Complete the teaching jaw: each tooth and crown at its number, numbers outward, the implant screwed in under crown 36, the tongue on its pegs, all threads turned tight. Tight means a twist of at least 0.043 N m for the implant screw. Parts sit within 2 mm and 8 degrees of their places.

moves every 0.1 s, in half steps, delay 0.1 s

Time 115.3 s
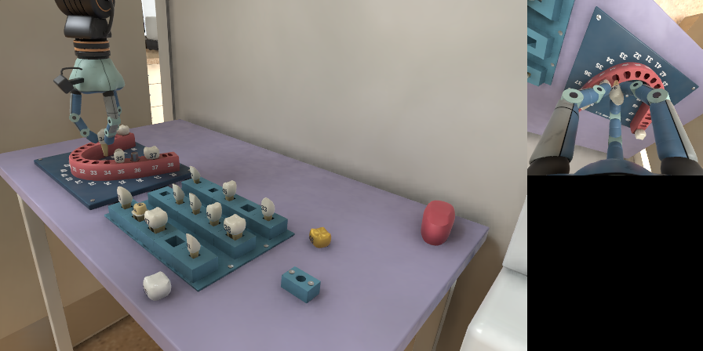C523 R422557425500600501426500567017t500484647i515509647m486509646e404446357

R500534500
R500530500
R499524499
R499516499
hold
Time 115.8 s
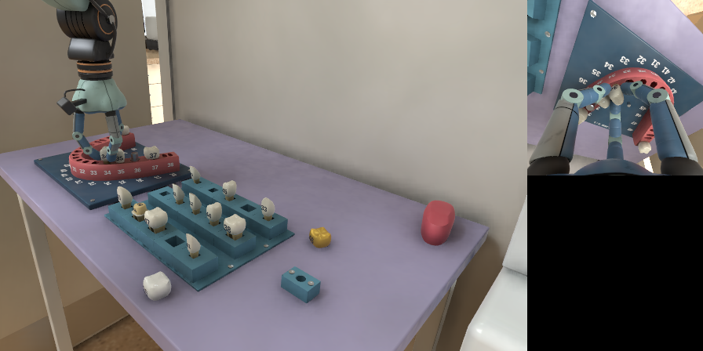C523 R422565425500600501426500567017t500484647i515509647m485508646e405448360

R500502500
hold
hold
R497500500t500504498i496498498m504498498
R494498500t500500499i499500500m501500500
R494490500t500498500i502501500m498501500
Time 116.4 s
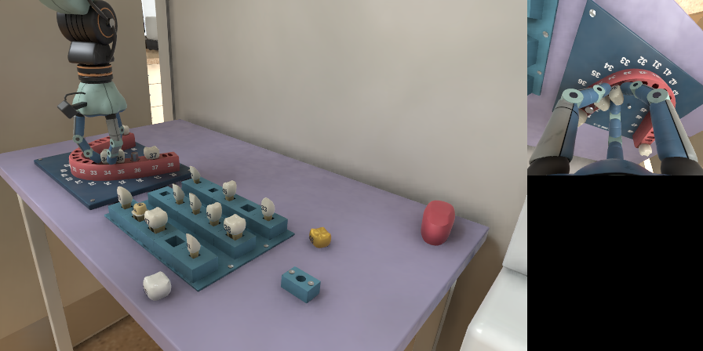C523 R422565425500600501426500567018t500484647i515509647m485508646e405448360

R496480499t500496500i504502500m497502500
R499466499t500494500i505503500m495503500
R503456497500502500500m496503500
R521454490500508500500t500497499i502501500m498501500
R539460479500516500500
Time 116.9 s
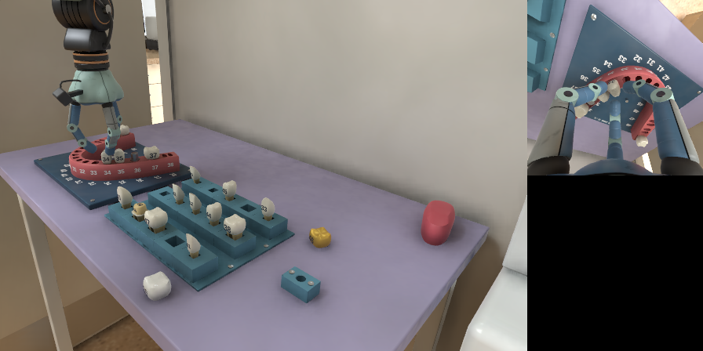C523 R422557425500600501427499568030t500477647i520511647m480511646e404445355

R557474469500524500500t500501500
R573488462500526500500
R584496456497526500500
R588500454497526500500
R590502453499526499500
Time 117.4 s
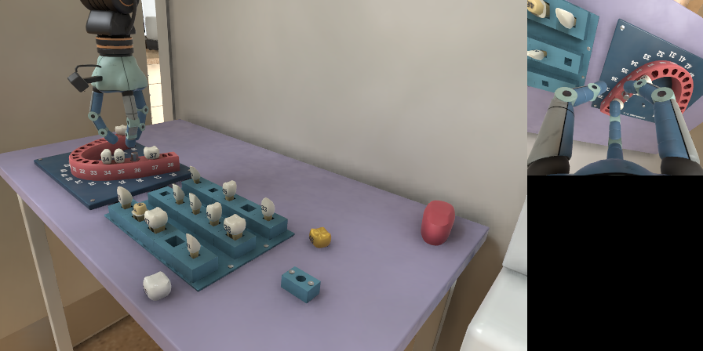C523 R440552415500600500444500583030t500478647i520511647m480511646e409443350

R590500453500526497500
R590500453501526499500
R591500452500526500500
R591500452499526499500
R588500452499526499500
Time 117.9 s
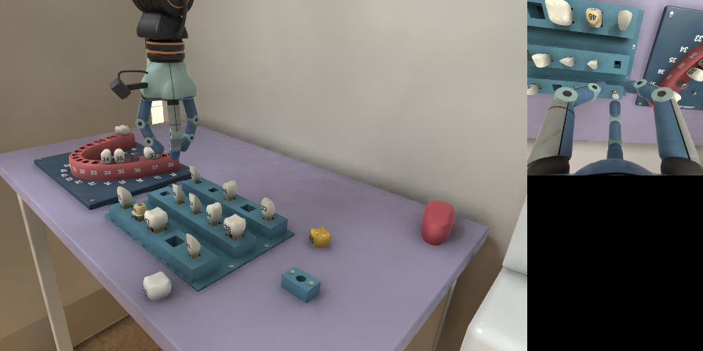C523 R465552402500600501466499594030t500478647i520511647m480511646e416445347

R590500453499526499500
R590500453499526499500
R588502454499526499500
R588502454499526499500
R581508456499526499500
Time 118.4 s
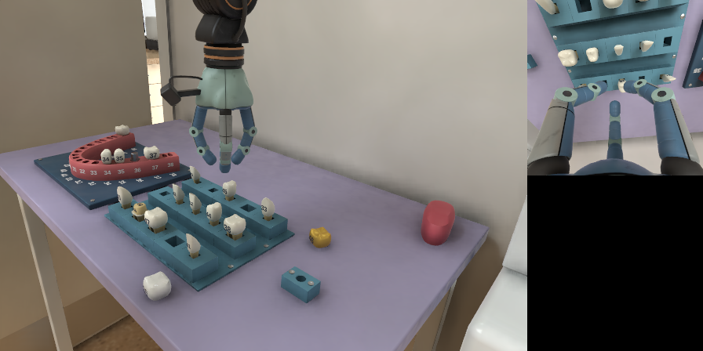C523 R489552389500600500490500600030t500478647i520511647m480511646e428450346

R570518462500526497500
R550536474500522497500
R529550484500514500500
R514552494500508500500
R504548499
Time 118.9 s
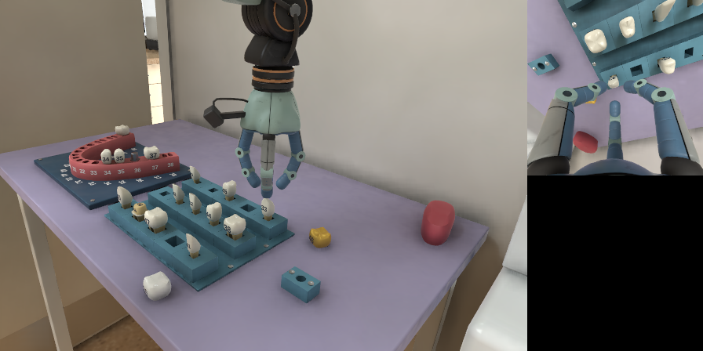C523 R504561382500600500509500600030t500478647i520511647m480511646e437457347

R500536500
R499524499
R499512499
hold
hold
